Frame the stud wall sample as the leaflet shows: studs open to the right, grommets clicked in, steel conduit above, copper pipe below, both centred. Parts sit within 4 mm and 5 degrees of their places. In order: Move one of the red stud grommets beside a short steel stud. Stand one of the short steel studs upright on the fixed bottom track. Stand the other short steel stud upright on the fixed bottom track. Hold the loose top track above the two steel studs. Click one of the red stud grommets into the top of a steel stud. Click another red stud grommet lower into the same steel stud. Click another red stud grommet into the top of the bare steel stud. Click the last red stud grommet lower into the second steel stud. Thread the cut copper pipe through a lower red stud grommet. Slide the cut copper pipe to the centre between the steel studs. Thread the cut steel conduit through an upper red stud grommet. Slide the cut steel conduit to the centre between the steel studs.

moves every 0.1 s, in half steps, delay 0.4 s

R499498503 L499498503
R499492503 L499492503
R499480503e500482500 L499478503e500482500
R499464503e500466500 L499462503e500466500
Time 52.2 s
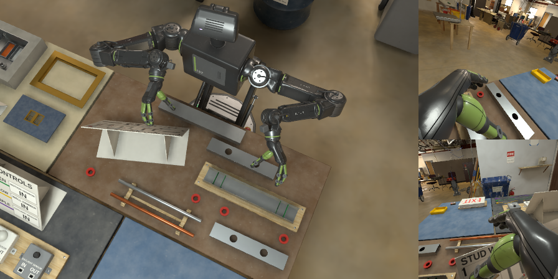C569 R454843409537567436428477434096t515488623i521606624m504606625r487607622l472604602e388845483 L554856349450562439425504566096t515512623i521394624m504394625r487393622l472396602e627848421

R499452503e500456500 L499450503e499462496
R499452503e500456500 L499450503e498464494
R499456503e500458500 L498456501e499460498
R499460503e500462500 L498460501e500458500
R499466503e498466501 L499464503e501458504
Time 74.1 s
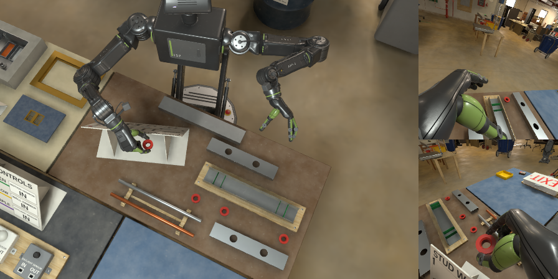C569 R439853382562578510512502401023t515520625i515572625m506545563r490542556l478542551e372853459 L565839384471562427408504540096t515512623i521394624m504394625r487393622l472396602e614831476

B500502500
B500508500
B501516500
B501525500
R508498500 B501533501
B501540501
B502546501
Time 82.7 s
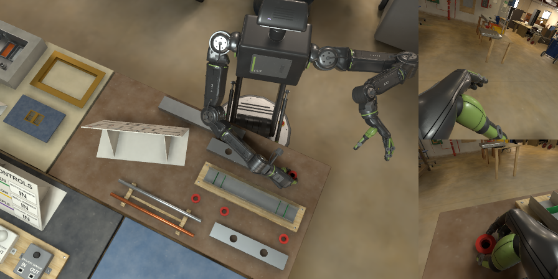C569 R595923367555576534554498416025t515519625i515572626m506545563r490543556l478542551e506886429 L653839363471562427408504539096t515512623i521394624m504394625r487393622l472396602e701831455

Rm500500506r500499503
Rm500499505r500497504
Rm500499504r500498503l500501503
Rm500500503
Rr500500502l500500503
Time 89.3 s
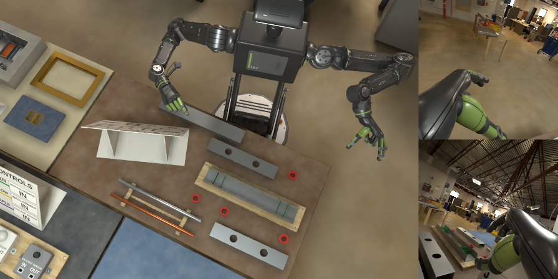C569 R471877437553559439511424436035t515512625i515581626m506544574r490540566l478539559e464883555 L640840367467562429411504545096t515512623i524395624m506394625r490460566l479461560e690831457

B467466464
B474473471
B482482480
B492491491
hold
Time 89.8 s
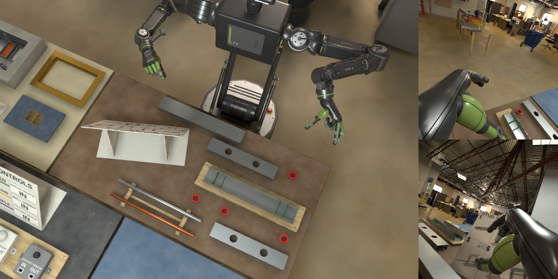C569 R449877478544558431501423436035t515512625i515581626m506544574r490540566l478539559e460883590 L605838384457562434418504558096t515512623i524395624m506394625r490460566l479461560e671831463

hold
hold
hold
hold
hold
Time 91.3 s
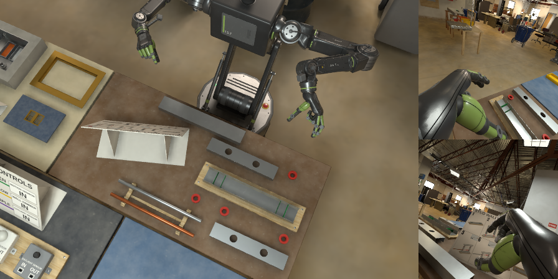C569 R442877495539558429497424436035t515512625i515581626m506544574r490540566l478539559e459883606 L590841391455565440425508565093t515508624i524401625m506399625r490460566l479461560e661833464

L462542497507518470500r500500501l500500501
L461542498508518471500
L460542496508518471500
L460542496507518470500
L461542498507520470500
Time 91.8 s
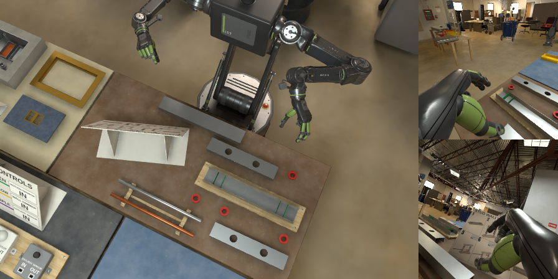C569 R442877495539558429497424436035t515512625i515581626m506544574r490540566l478539559e459883606 L580854391466581452443523579082t515501624i524404626m506405625r490459566l479461559e652843451

L462542497508520471500
L462542497508518471500
L461542498507518470500e460518471
L461542498507518470500
L461544498508518471500
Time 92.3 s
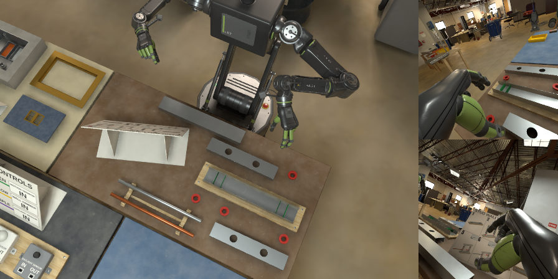C569 R442877495539558429497424436035t515512625i515581626m506544574r490540566l478539559e459883606 L569867391483592463467530590083t515502624i524404626m506405625r490460567l478461560e641852441

L461544498508520471500
L461544498507520470500
L461544498506518472500
L461544498506518472500
L462544499508520471500
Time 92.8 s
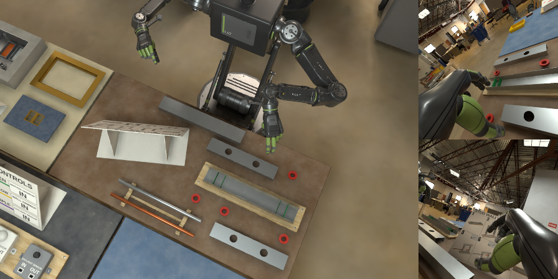C569 R442877495539558429497424436035t515512625i515581626m506544574r490540566l478539559e459883606 L559880390505596471493529595083t515502624i524404626m506405625r490460567l478461560e629858434

L462546499507520470500
L462546499507520470500
L462544499508518471500e451506487
L462544499508518471500e449504488
L462544499506520472500e451508492
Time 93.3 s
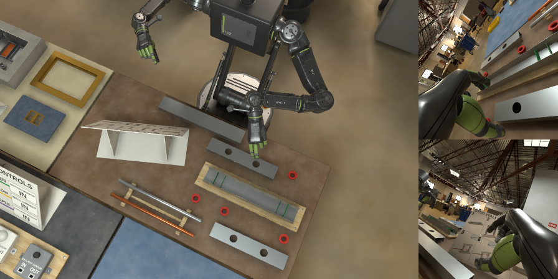C569 R442877495539558429497424436035t515512625i515581626m506544574r490540566l478539559e459883606 L549892390527593475518521596083t515502624i524404626m506405625r490460567l478461560e616862429

L467540501505518475500e454508494
L473534500505514479500
L482524500503510485500
L489514501503506492500
hold
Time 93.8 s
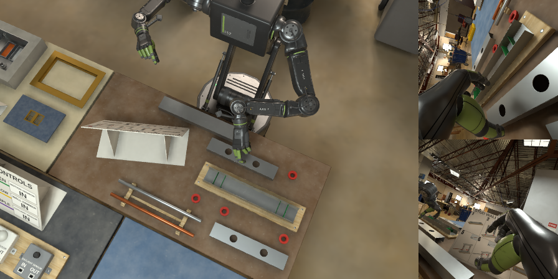C569 R442877495539558429497424436035t515512625i515581626m506544574r490540566l478539559e459883606 L539904390546585474538508592083t515502624i524404626m506405625r490460567l478461560e604864427

hold
L503498501500500500500
hold
L503500501
L506506499
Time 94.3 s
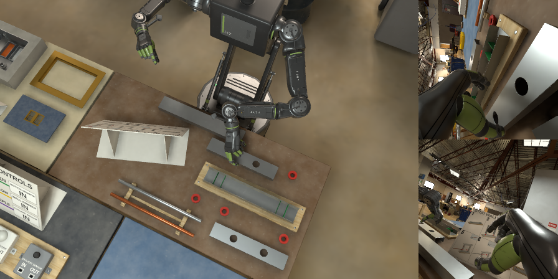C569 R442877495539558429497424436035t515512625i515581626m506544574r490540566l478539559e459883606 L535909390555579472546500589083t515502624i524404626m506405625r490460567l478461560e597865426

L508514498
L513526498501500497500
L514536497500502496500
L510536497
L506530499
L503524501
L503518501
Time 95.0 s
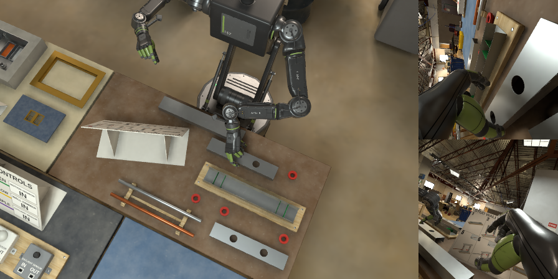C569 R442877495539558429497424436035t515512625i515581626m506544574r490540566l478539559e459883606 L536913390555578472546499589083t515502624i524404626m506405625r490460567l478461560e598867427

L503512501
L503506501
hold
hold
Lt500495500i500504500m500505500
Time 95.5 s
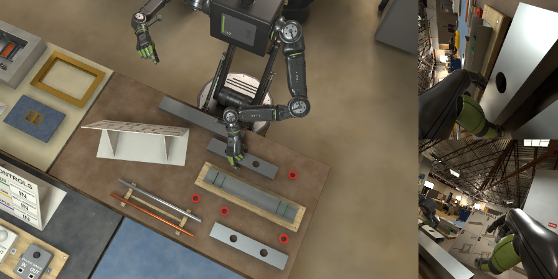C569 R442877495539558429497424436035t515512625i515581626m506544574r490540566l478539559e459883606 L537921389556578472547499589083t515502624i524404626m506405625r490460567l478461560e598870428

hold
Lt500495500i500504500
L502500499t500495500i500504500m501505500
Lt500495500i500504500m501505500
Lt500495500i500504500m500505500
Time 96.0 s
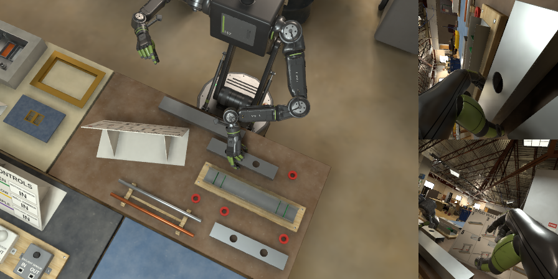C569 R442877495539558429497424436035t515512625i515581626m506544574r490540566l478539559e459883606 L537922389556578472547499588076t515498624i524407626m506408625r490460567l478461560e598871428

Lt500495500i500504500m500505500
Lt500495500i500504500m500505500
Lt500501500i500504500m500505500
Lt500501500i500504500m499500500
Li500505500
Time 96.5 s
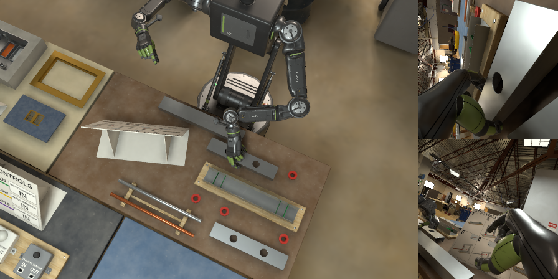C569 R442877495539558429497424436035t515512625i515581626m506544574r490540566l478539559e459883606 L537922389556578472547499588064t515493624i524413626m506415625r490460567l478461560e598871428

hold
Lt500491500i500502500m500505499r500500499l501500499
Lt501482499i499506499m501509498r500500497l501500497
Lt501476498i499510499m500512498
Lr500500497l501500497
Lt501477497i499512499m500512498r500500497l501500497
Lr500500497
Lr500500497l500500498
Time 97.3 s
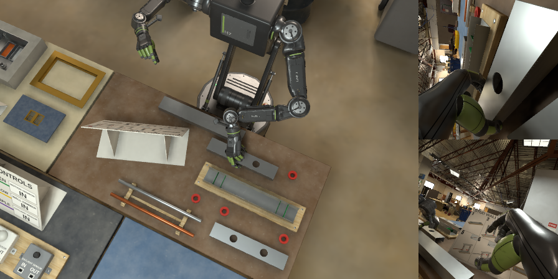C569 R442877495539558429497424436035t515512625i515581626m506544574r490540566l478539559e459883606 L537922389556578472547499589060t515492624i524417625m506417625r490460566l479461559e598871428

Lr500500497l500500498
hold
L503496501r500499497l500499498
hold
L503496501
Lr500499499l500499499
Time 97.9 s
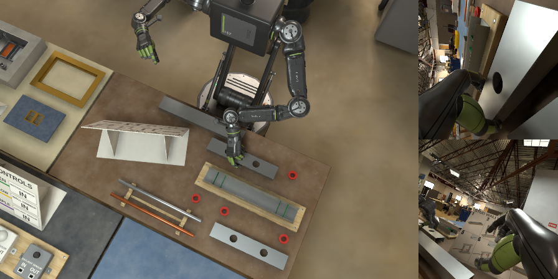C569 R442877495539558429497424436035t515512625i515581626m506544574r490540566l478539559e459883606 L537922389556578472547499589058t515491624i524417625m506417625r490460559l479461554e598871428

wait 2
L503484501r499499499l500499499
L501470502
L497452504502500504500e504476491
L493438508505500509500e508472489
L485434514507502519500e512476492
L477440521512502528500
L472440521515502533500
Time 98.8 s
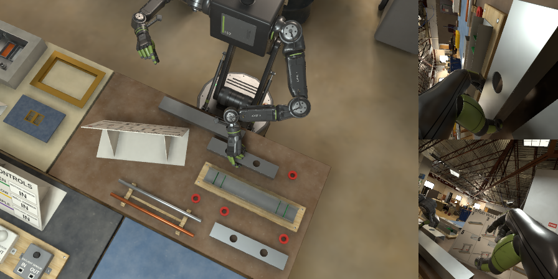C569 R442877495539558429497424436035t515512625i515581626m506544574r490540566l478539559e459883606 L538920389556578472546499589058t516491624i524417625m506418625r490458556l478458551e599870428

L473444523516502535500
L473444523515502533500
L473444523515502533500
L473444523515502533500
L473446523515504533500
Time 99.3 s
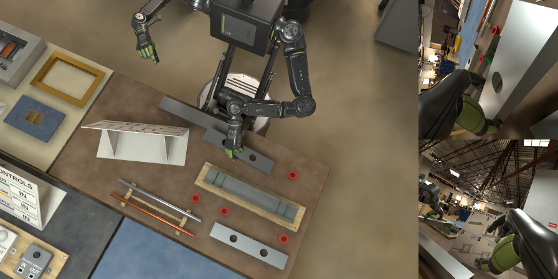C569 R442877495539558429497424436035t515512625i515581626m506544574r490540566l478539559e459883606 L531904393539590479548500588058t516491624i524417625m506418625r490458556l478458551e602864426

L473446523516504535500
L475446522515502533500e512494501
L475446522515502533500e509494500
L473446523516502535500e510500502
L473450523515502533500
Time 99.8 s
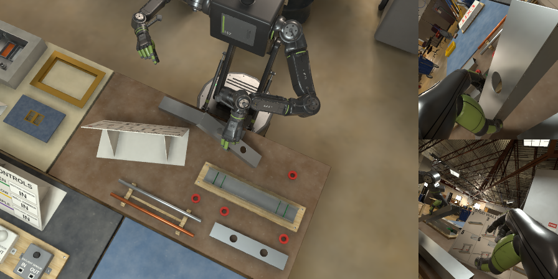C569 R442877495539558429497424436035t515512625i515581626m506544574r490540566l478539559e459883606 L522890400508599492549503587058t516491624i524417625m506418625r490458556l478458551e606863426

L475450522515502533500
L479454524516502535500
L484458526515502533500
L492466529515502533500
L498472530516502535500
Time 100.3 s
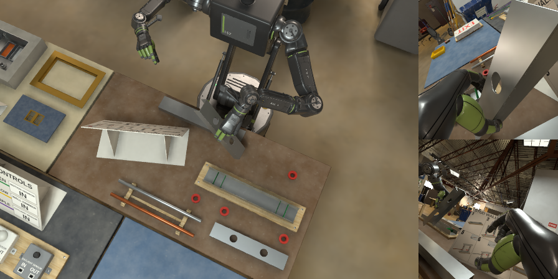C569 R442877495539558429497424436035t515512625i515581626m506544574r490540566l478539559e459883606 L512875407473596508550506587058t515491624i524418625m506417625r490458556l478458551e608863427

L504478534516502535500
L508484534515500533500
L511488530515500528500
L511490526513500525500
L508494520507500519500
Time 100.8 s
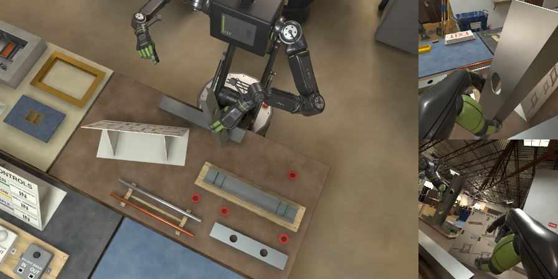C569 R442877495539558429497424436035t515512625i515581626m506544574r490540566l478539559e459883606 L508866415445580523549509587058t514491624i524418625m506417625r490458556l478458551e615869432

L505496513505500511500
hold
hold
Lt504477497i500511499m499512498r500499499
hold
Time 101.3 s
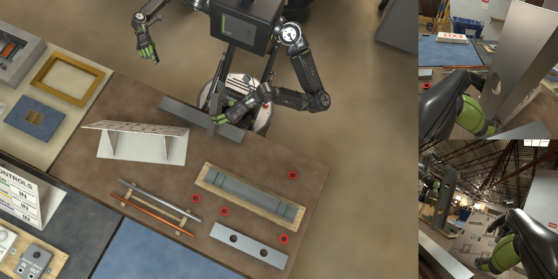C569 R442877495539558429497424436035t515512625i515581626m506544574r490540566l478539559e459883606 L509863422428563530546511588058t514491624i524418625m506417625r490458556l478458551e622875438

hold
B506504500
B516510500
B527517500
B537523501
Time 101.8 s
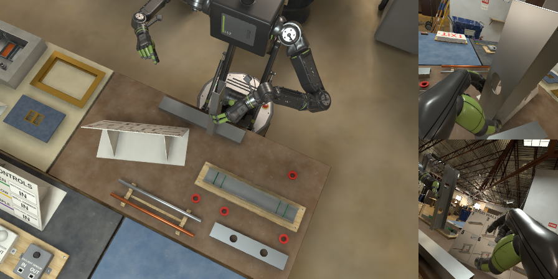C569 R442877495539558429497424436035t515512625i515581626m506544574r490540566l478539559e459883606 L509863422427561531546510588058t515491624i524418625m505418625r490457556l478458551e622875438

B545527501
B550530500
B552532500
B551532500
B547529501
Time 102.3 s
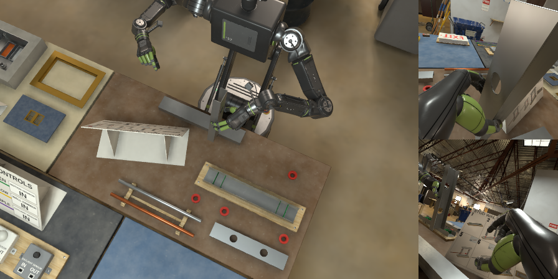C569 R443877480539558429497423436035t515512625i515581626m506544574r490540566l478539559e460882587 L511863407427562530546510588058t515491624i524418625m505418625r490457556l478458551e624875419

B543526501
L501494506498500501500 B535521500
B525515500
B513508500
hold
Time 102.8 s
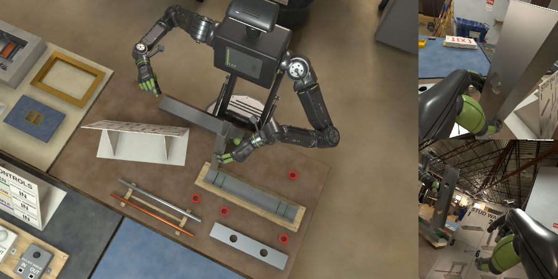C569 R445877449540559429497424435035t515512625i515581626m506544574r490540566l478539559e463883561 L513864376427561531546510588058t515491624i524418625m505418625r490457556l478458551e625875393

hold
hold
hold
hold
hold
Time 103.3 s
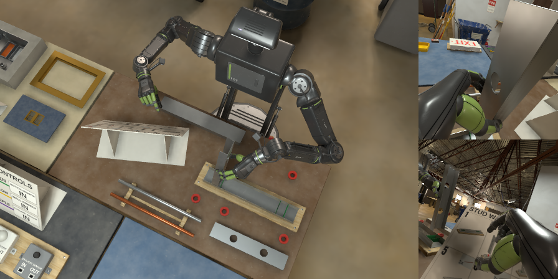C569 R447877435540559429498424435035t515512625i515581626m506544574r490540566l478539559e464883548 L514863363427561530546510588058t515491624i524418625m505418625r490457556l478458551e627875379

hold
hold
hold
hold
L502506504
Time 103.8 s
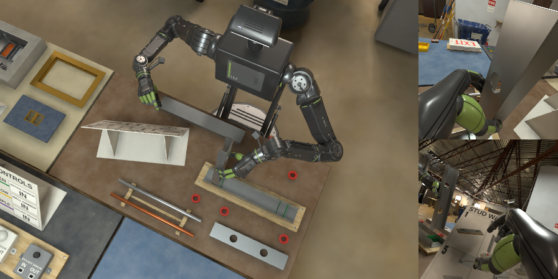C569 R446877436540558429497424435035t515512625i515581626m506544574r490540566l478539559e464883547 L514863363427562530546511588058t515491624i524418625m505418625r490457556l478458551e627875379

L503516505498500501500
L503520505496500502500
L503516505
L503508505499500503500
hold
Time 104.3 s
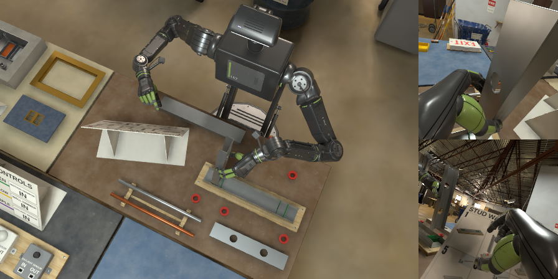C569 R446877436540558429497424436035t515512625i515581626m506544574r490540566l478539559e464883547 L514865364427561530546511588058t515491624i524418625m505418625r490457556l478458551e627876380

hold
hold
L502498499498500496500
L503502496497500495500
L503502496497500495500
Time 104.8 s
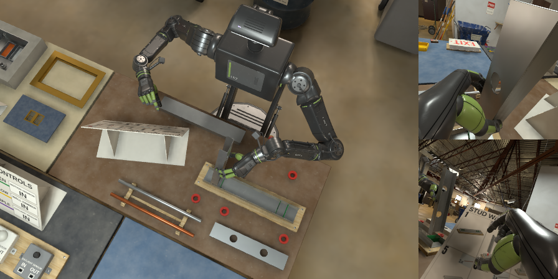C569 R446877436540558429497424436035t515512625i515581626m506544574r490540566l478539559e464883547 L514868365426561529545513588058t515491624i524418625m505418625r490457556l478458551e628878382

L503502496497500495500
L504506498
L503510501
L503512501
L503508501
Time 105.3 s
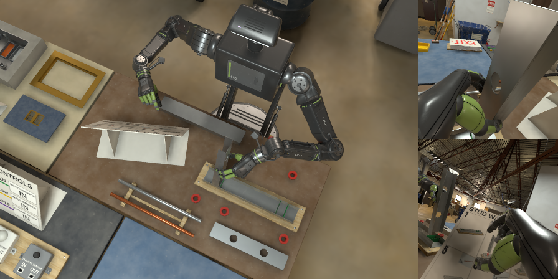C569 R446877436540558429497424436035t515512625i515581626m506544574r490540566l478539559e464883547 L514869364428564528546513588058t515491624i524418625m505418625r490457556l478458551e628878382

L504504503
L505498506
L507496510
L508496512
L506496508502500499500
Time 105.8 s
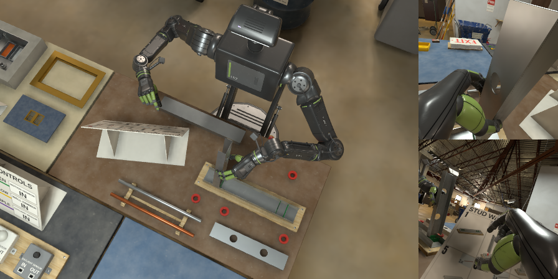C569 R446877436540558429497424436035t515512625i515581626m506544574r490540566l478539559e464883547 L514872364429565528546513588058t515491624i524418625m505418625r490457556l478458551e629878382

hold
L498498496505500497500
L495498491507500496500
L496500488509500495500
L495500487509500495500
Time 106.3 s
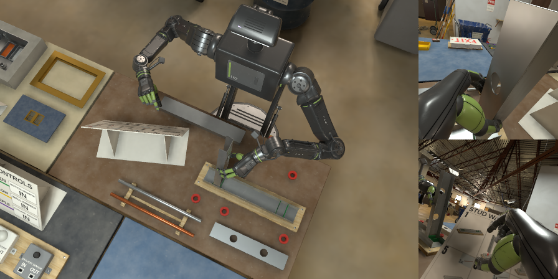C569 R446877436540558429497424436035t515512625i515581626m506544574r490540566l478539559e464883547 L515873366429565528546512588058t515491624i524418625m505418625r490457556l478458551e630878383

L495502487507500496500t505477497i499511499
L496504488507500496500
L498506492505500497500
L499506494
L501502497502500499500
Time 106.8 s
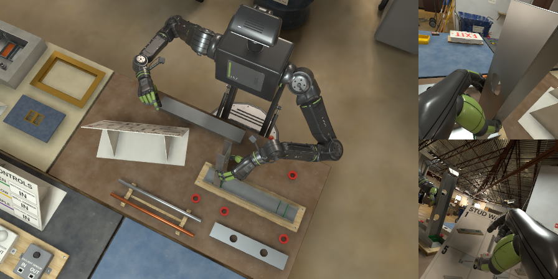C569 R446877436540558429497424436035t515512625i515581626m506544574r490540566l478539559e464883547 L514873363431565532546505589058t514491624i524418625m505418626r490457556l478458551e626878381

hold
hold
L503498501
L503502501
L502508499
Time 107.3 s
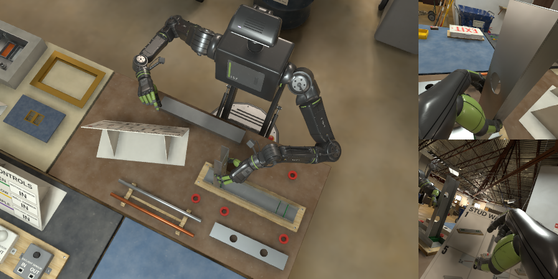C569 R446877436540558429497424436035t515512625i515581626m506544574r490540566l478539559e464883547 L513875361433565535546501589058t515491624i524418625m505418626r490457556l478458551e625878380

L502510499502500499500
L500512500
L500512500502500499500
L500510500
hold
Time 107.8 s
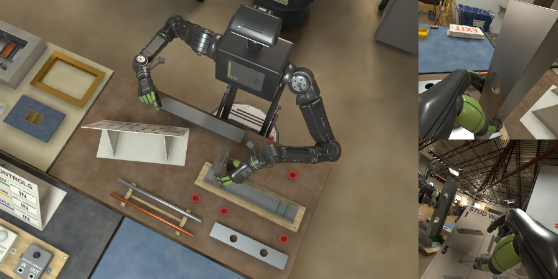C569 R446877436540558429497424436035t515512625i515581626m506544574r490540566l478539559e464883547 L513877361433565535546501589058t516491624i524418625m505418626r490457556l478458551e626878381

L503500501
hold
hold
hold
L500502500t501488499i499506500m500506499
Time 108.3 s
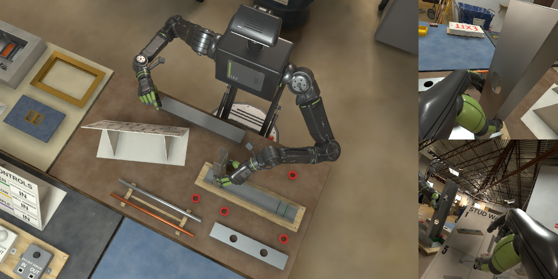C569 R446877436540558429497424436035t515512625i515581626m506544574r490540566l478539559e464883547 L512880361433565535546500589058t516491624i524418625m505418625r490457556l478458551e625880382

Lt499500500i500501500m500501500
Lt500502500i500498500m500498500
Lt500504500i500496500m500496500
Lt500509500i500489500m500488500r500501502l500501501
Lt499511500i500488500m500487500r500502506l501503503
Lt499507500i500492500m500491500r500501504l501502505
Lt499502500m500497500r500501503
Lr500501505l500500502
Lt500499500m500501500r500501505l500499503
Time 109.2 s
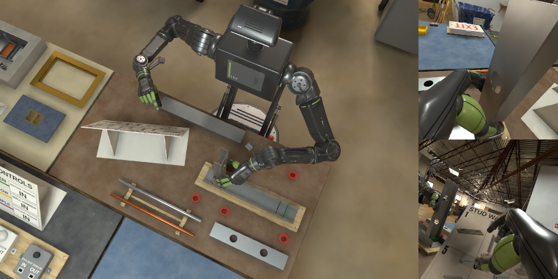C569 R446877436540558429497424436035t515512625i515581626m506544574r490540566l478539559e464883547 L512880361433565535546500589073t516498625i524410626m506410626r490458556l478459551e625880382

Lt500499500
Lr500500502l500500503
hold
L506498499r500500501
L513496495
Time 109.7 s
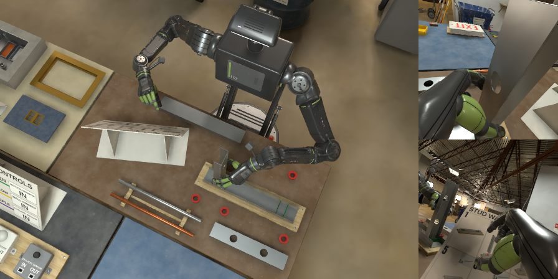C569 R446877436540558429497424436035t515512625i515581626m506544574r490540566l478539559e464883547 L512880361433565535546499589083t515502624i524405625m506404626r490460564l478460557e625880382

L527492486l501500501
L541490479499500498500
L544492471496500493500t500501500m500499500
L537500463493500486500
L527508455489500479500
L517516449486500473500
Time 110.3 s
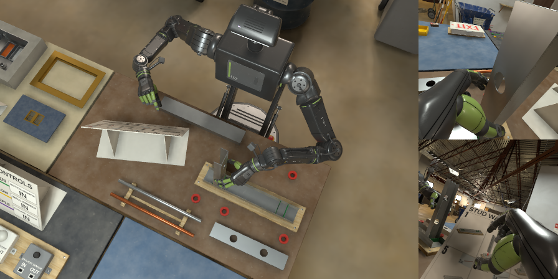C569 R446877436540558429497424436035t515512625i515581626m506544574r490540566l478539559e464883547 L515879359433565535546500589082t515502625i524405625m506405626r490460566l478461559e628878382

L510520448484500468500
L509522446483498466500
L509520446484498468500
L509522448484498468500
L510522448483500466500
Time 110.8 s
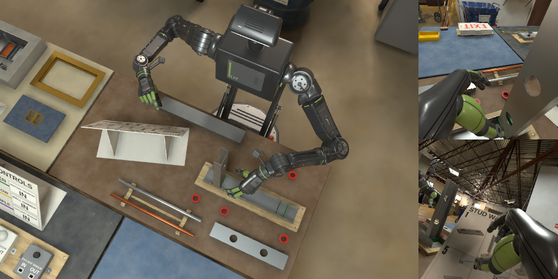C569 R446877436540558429497424436035t515512625i515581626m506544574r490540566l478539559e464883547 L525882347447580528546499589084t515503624i524405625m506404626r490460566l479461560e629871378

L510522448483500466500
L508522449484498468500
L508524449482498469500
L508524449481500467500
L510524448483500466500
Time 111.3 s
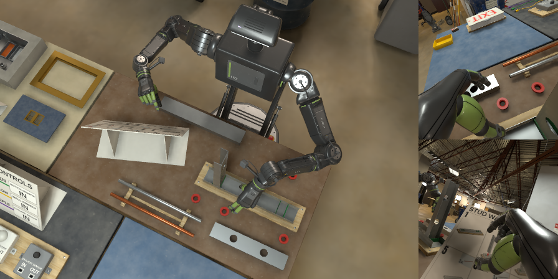C569 R446877436540558429497424436035t515512625i515581626m506544574r490540566l478539559e464883547 L528889333472595516546499589084t515503624i524405625m506404626r490460566l479461560e621868373

L508524449484498468500
L509524451482498469500
L508526449481500467500e459486490
L510526448483500466500
L510526448484498468500
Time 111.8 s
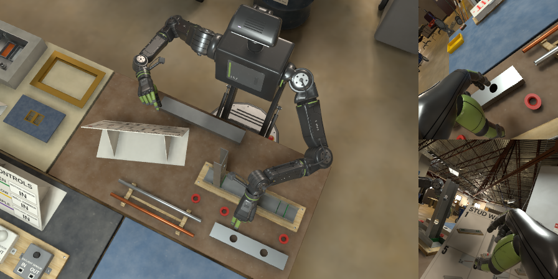C569 R446877436540558429497424436035t515512625i515581626m506544574r490540566l478539559e464883547 L531896318504600500545499589084t515503624i524405625m506404626r490460566l479461560e610865369

L509528451482498469500
L508526453483500471500
L508524458485500474500
L506518468487500480500
L505512479491500487500
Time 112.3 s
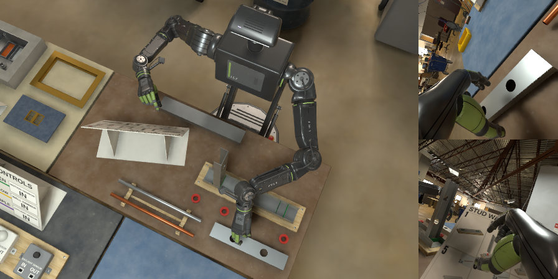C569 R446877436540558429497424436035t515512625i515581626m506544574r490540566l478539559e464883547 L534904301538591483544499590084t515503624i524405625m506404626r490460566l479461560e594862366

L504504489496500493500
hold
hold
L503500501
hold
